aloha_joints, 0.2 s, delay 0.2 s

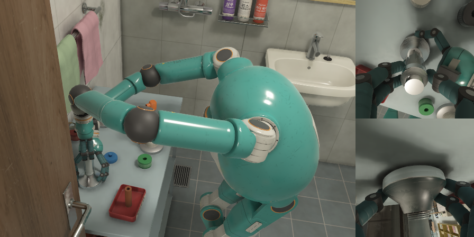R joints 88 34 -68 65 111 -51 -143, 585 66 781, -2 71 -70, -100 6 8, 73, tips 0 -48 145, 12 48 146, -12 36 146. L joints 127 41 -102 74 -66 75 -25, 581 64 905, 0 -1 -100, 20 -98 1, 28, tips 0 23 145, 12 -22 146, -12 -21 146. Torso joints 409. Base. Camera 361 991 1766, -7 -79 -60, -100 4 6
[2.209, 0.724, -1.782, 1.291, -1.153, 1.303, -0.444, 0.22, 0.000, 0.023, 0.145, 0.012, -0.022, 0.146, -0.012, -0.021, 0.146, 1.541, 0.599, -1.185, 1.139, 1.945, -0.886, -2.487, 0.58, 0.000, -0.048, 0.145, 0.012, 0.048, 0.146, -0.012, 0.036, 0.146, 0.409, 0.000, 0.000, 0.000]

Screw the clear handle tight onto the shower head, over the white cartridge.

[2.170, 0.739, -1.704, 1.300, -1.215, 1.346, -1.323, 0.10, 0.000, 0.011, 0.141, 0.012, -0.014, 0.144, -0.012, -0.012, 0.143, 1.546, 0.598, -1.189, 1.138, 1.941, -0.888, -2.481, 0.46, 0.000, -0.010, 0.137, 0.012, 0.018, 0.142, -0.012, 0.006, 0.138, 0.408, 0.000, 0.000, 0.000]
